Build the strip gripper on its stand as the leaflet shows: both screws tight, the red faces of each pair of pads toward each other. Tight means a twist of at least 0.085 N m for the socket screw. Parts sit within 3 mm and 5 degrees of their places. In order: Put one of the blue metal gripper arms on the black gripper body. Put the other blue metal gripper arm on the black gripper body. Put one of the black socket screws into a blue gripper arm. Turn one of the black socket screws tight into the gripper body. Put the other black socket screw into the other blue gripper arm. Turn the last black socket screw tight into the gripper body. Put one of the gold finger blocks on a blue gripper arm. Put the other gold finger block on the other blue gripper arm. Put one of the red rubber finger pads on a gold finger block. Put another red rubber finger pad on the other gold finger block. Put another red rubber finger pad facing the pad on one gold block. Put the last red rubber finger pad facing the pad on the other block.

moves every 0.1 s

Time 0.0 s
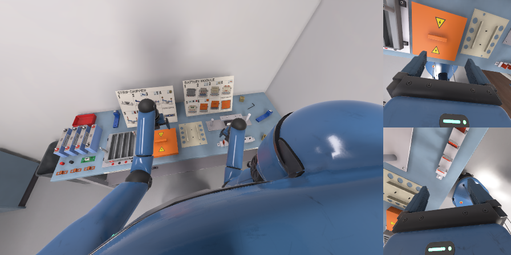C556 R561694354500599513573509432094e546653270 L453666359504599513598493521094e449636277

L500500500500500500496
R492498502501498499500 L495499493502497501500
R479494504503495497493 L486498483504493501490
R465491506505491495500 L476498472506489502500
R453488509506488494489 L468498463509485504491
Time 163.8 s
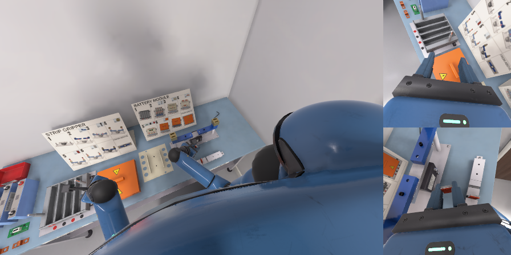C556 R510697344551569551571500430025e545653268 L384659276427567514519500598059e458649200

hold
hold
B499497500
B496491500
B494485500
R503499500 B492480500
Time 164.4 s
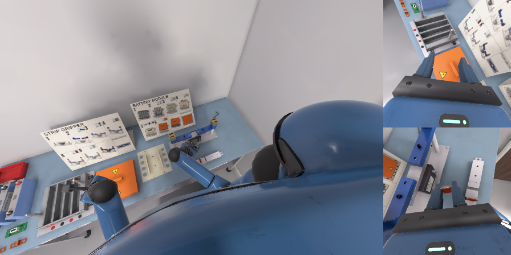C556 R511697344551569551571499429025e547653268 L385659276427567514519500598059e460649200

B490475500
B487469500
B485465500
B484461500
B483458500
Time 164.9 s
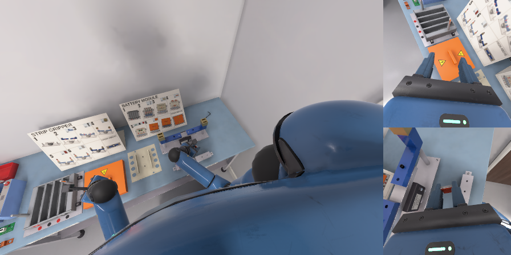C556 R510697344551569551571500429025e546653268 L385659276427567514519500598059e458649200

R501500500 B482456500
B481455500
B481453500
B481453500
B481454500
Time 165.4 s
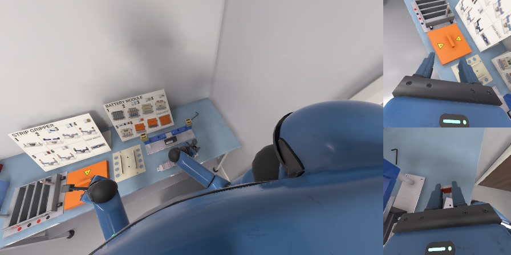C556 R510697344551569551571500429025e545653268 L384659276427567514519500598059e458649200

B482456500
B483458500
B484461500
B485464500
B487469500
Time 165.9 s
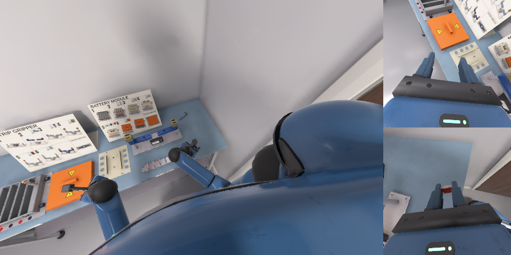C556 R510697344551569551571500430025e545653268 L384659275427567514519500598059e457649200

B489474500
B491479500
B494484500
B496490500
hold
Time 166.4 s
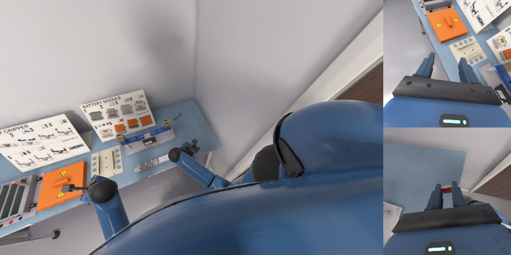C556 R510697344551569551571500430025e545653268 L384659276427567514519500598059e457649200

hold
hold
R488492507500493500500
R477483516500486500500
R467475523500479500500
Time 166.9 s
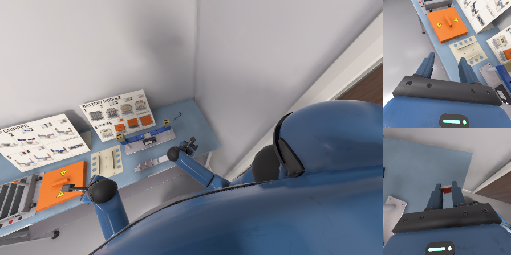C556 R507694346547569554576500435025e545653269 L385659276427567514519500598059e458649200

R460471528500474500500
R455468530500473500500
R454467529500472500500
R453468528501471501500
R453470529501472501500
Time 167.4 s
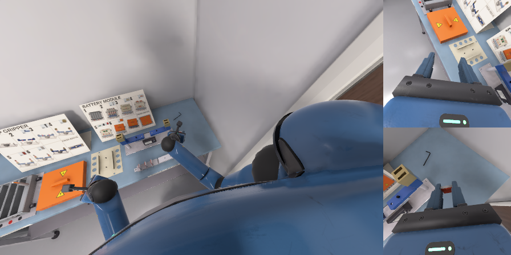C556 R481676363512570571599500483025e537653274 L385659276427567514519500598059e458649200

R453475529500472500500
R453480528500472500500
R458487525500476501500
R464493521500480501500
R473497515500485501500
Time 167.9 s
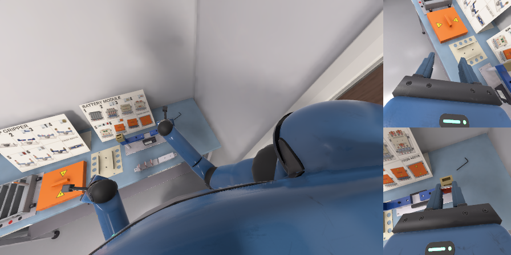C556 R457667377479570569596499530025e526650285 L385659275427567514519500598059e458649199

R481499510500489501500
R490501505500494500500
hold
hold
hold
hold
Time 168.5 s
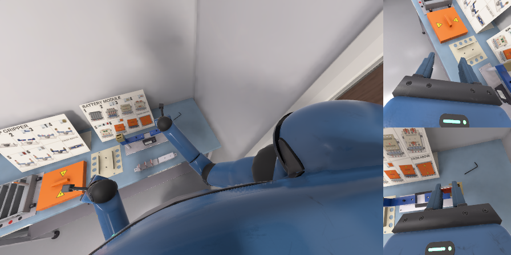C556 R452667380472569566592500539025e524648288 L385659275427567514519500598059e458649200

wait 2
R502500503
R504501508500501500500
R505502510
R505502510500501500500
R505502509501501500500
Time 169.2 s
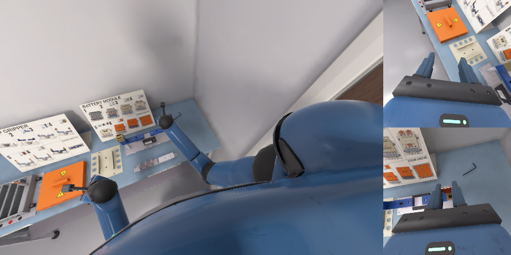C556 R454668384473570567593500538025e524648290 L385659275427567514519500598059e458649200

R505503509501501500500
hold
hold
hold
hold
R500500500
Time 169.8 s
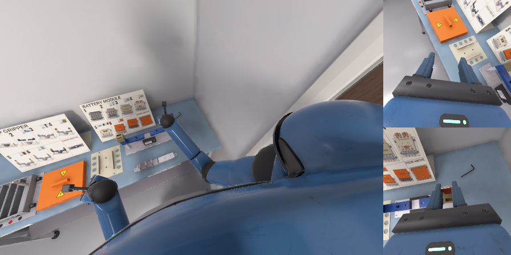C556 R455669386474569567593499537025e524648290 L385659276427567514519500598059e458649200

R500502500
R500504500
R500505500
R500505500
R500504500
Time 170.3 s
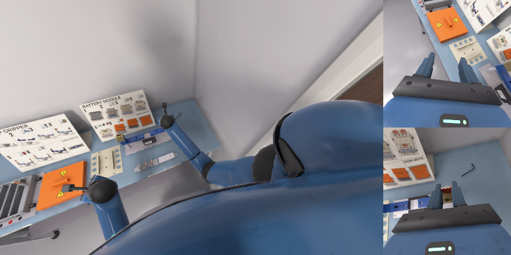C556 R455671386474569567593499537025e524648290 L385659275427567514519500598059e458649200

R500504500
R500505500
R500505500
hold
hold
R500501500499500500515
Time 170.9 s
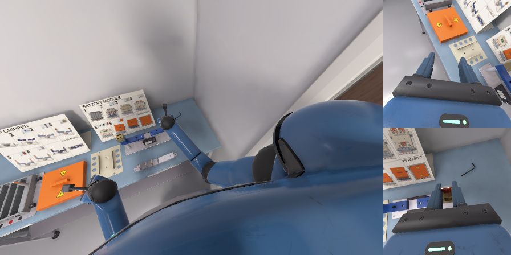C556 R455673386473569568593499537025e525648290 L384659276427567514519500598059e458649200

hold
hold
hold
hold
hold
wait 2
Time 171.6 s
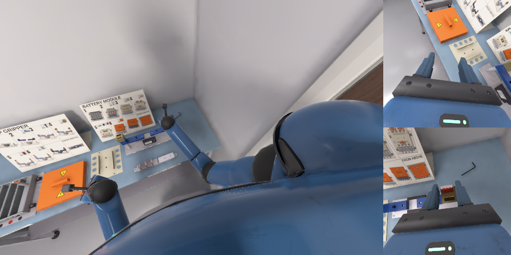C556 R455673386473569567593500537040e525648290 L385659276427567514519500598059e458649200

R505496489 L508507508500505500497
R512492479501501500503 L517516518500510500493
R527491478501504500500 L525524525500515500500
R542491483500507501507 L530529530500518499487
R551493488500509501500 L534531533500520499500
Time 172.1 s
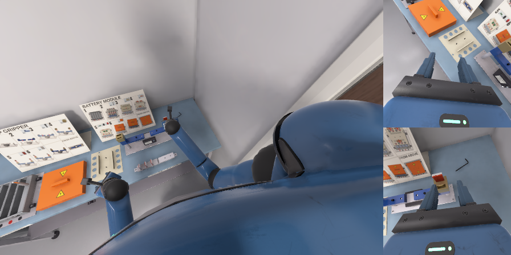C556 R467670378477569569595500532047e533651282 L394669286432567528538500592049e455648195

R553494491501510500503 L535532534500521499492
R554495493501510500500 L535533535500521499500
R554495493500510500504 L534533535500521499495
R554495492500510499500 L534532535499521499500
R553494491501510499503 L535532533499521499495
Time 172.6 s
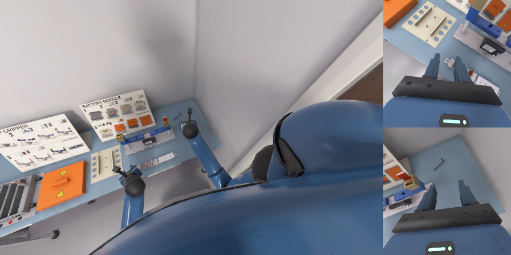C556 R496667373489568572599500515054e545653269 L413686305448568551570500571036e449648195

R552494491501510500500 L534531532500520499500
R549495492501510500500 L533529530500519499497
R542496494501508500500 L529525526500517499500
R534497495500507500503 L523520522500514499500
R526497496500505499500 L517515517500510499500
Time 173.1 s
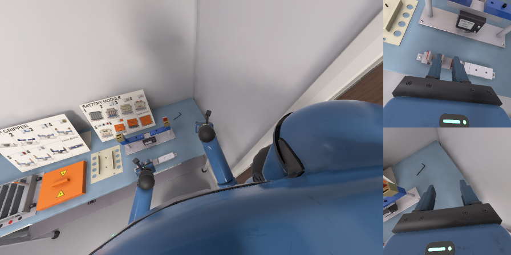C556 R519664369500567574600501499060e550652257 L429701320467569564589500545028e446651203

R519498497500504499500 L512511512500507499500
R510499498 L506506506500504500500
L502501501500502500497
hold
L500500500
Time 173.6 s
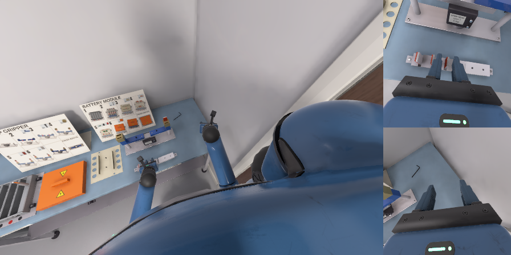C556 R525663368503567574600500496060e550652255 L432704323472569566592500539025e446651205

hold
hold
hold
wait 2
L500508503500499500500
L499516505500499500493
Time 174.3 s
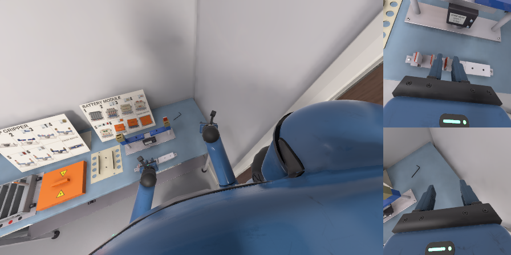C556 R525663368503567574600500496060e550652255 L432706324472569566592500539025e446651206

L499518506500499500500
L500516505
L500510502
hold
hold
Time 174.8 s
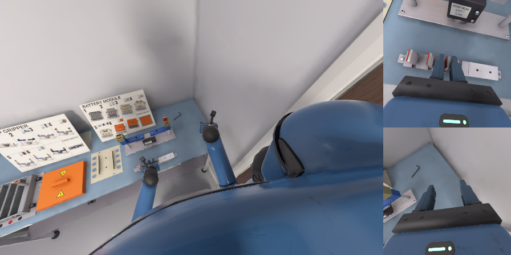C556 R525663368503567574600500496060e550652255 L432713325471569566592500540018e446652209

L500500499500500500482
L500500500
hold
hold
L500500500
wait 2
